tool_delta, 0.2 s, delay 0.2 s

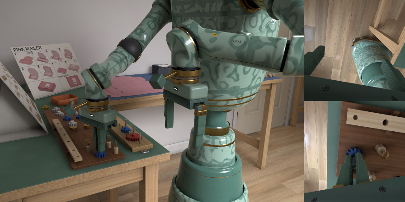R -154 365 762, 0 100 0, -77 1 64, 7. L 75 249 608, -1 100 0, -47 0 88, 110. Base. Camera 403, 0 28 96, 100 -1 0

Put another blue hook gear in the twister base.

R496502472500500500493 L500500500
